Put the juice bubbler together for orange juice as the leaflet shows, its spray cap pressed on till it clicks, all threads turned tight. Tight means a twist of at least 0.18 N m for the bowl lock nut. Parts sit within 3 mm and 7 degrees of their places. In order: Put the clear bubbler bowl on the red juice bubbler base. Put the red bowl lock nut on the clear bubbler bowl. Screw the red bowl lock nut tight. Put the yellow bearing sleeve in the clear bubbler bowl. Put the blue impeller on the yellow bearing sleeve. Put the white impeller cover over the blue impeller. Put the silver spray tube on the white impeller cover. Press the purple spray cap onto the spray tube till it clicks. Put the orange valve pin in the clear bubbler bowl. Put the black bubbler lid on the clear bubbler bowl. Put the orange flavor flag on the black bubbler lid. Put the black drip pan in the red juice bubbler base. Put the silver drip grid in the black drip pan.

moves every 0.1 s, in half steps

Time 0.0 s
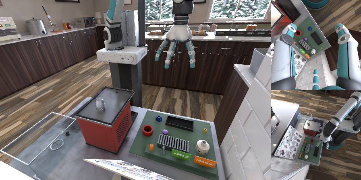C532 R545550395500600500593500464158t500410647i585472647m553573647r447573647l415472647e485457471

R498498502
R490498502500512500500t500504500i496501500m498497500r502497500l504501500
R476498501500528500500t500507500i493502500m496494500r504494500l507502500
R463500500500544500500t500510500i491503500m494492500r506492500l509503500
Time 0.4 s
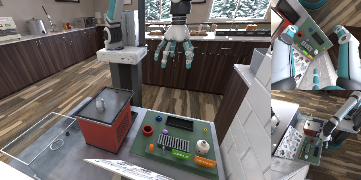C532 R542550395500600500587500451152t500416647i580474647m549568647r451568647l420474647e484457472

R455502502500554500500t500510500i491503500m494492500r506492500l509503500
R451502501500558500500t500508500i490503500m494492500r506492500l510503500
R451500501500560500500t500506500i490503500m494492500r506492500l510503500
R451500501500560500500t500505500i490504500m494491500r506491500l510504500
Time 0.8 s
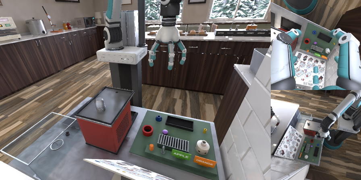C532 R532551395500600500558500419128t500427647i567478647m542558647r458558647l433478647e479454474

R453500500500560500500t500506500i490504500m494491500r506491500l510504500
R451502501500560500500t500507500i490504500m494491500r506491500l510504500
R451502501500558500500t500508500i496501500m497497500r503497500l504501500
R451500501500558500500t500508500i496501500m497497500r503497500l504501500
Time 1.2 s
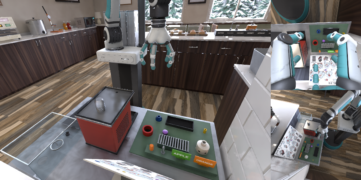C532 R522552394501600500517500402109t500436647i558481647m536550647r464550647l442481647e475452477

R451500501500560502500t500508500i497501500m498498500r502498500l503501500
R451502501500560502500i485505498m491487498r509487498l515505498
R451502501500560500500t500497500i499500500m500499500r500499500l501500500
R451500501498560500500t500499500i502499500m501501500r499501500l498499500
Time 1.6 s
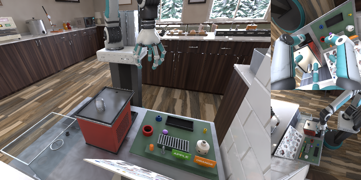C532 R511552394501600500472501404097t500439647i551483647m532544647r468544647l449483647e471451479

R451500501498560500500t500505499i499500500m499499500r501499500l501500500
R453502500500558500500t500503500i502499500m501502500r499502500l498499500
R453500500500558500500t500501500
R455500502500554502500
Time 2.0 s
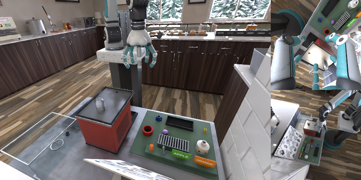C532 R501553394500600500434500425098t500442647i554482647m533546647r467546647l446482647e467450481

R461500501500546502500
R474500502500530500500
R490500502500512500500
R498498502
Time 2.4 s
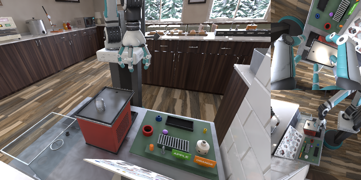C532 R497553394500600500421500438099t500442647i555482647m534547647r466547647l445482647e466449482

R500498502500500500500
R498498502
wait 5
R497496505
hold
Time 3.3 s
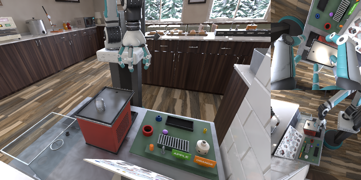C532 R497553394500600500421500438099t500442647i555482647m534547647r466547647l445482647e466449482

hold
hold
hold
R498490502e502494500
R498478502e502482500
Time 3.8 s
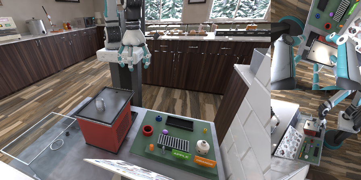C532 R497552394500600500421500438099t500442647i555482647m534547647r466547647l445482647e466449482

R498468502e502468498
R498458502e502460498
R498448502e500456502
R498446502e500456502
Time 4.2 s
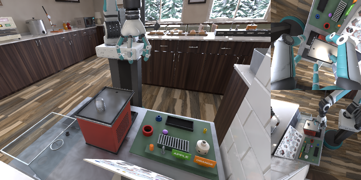C532 R497542394500600500421500438099t500442647i555482647m534547647r466547647l445482647e466441483

R498450502e500456500
R498454502e502458500
R498456502e502460500
R498460502e502460498
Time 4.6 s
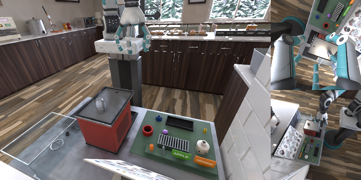C532 R497533394500600500421500438099t500442647i555482647m534547647r466547647l445482647e466431483

R498460502e502458498
R498458502e502458498
R498456502e502458500
R498454502e500458500
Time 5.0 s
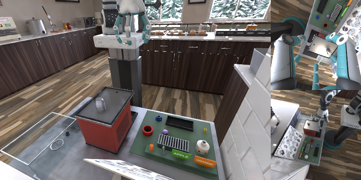C532 R497524394500600500421500438099t500442647i555482647m534547647r466547647l445482647e466422483

R498454502e500458500
R498456502e502458500
R498458502e502458498
R498460502e502458498
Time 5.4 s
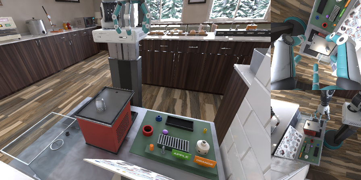C532 R497514394500600500421500438099t500442647i555482647m534547647r466547647l445482647e466413483

R498464502e502460498
R498472502e503464495
R499484504e501478496
hold
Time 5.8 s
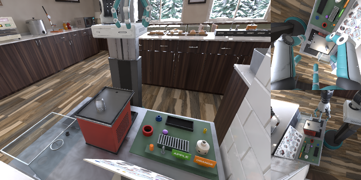C532 R497510394500600500421500438099t500442647i555482647m534547647r466547647l445482647e466406482

hold
hold
hold
hold
B500502500
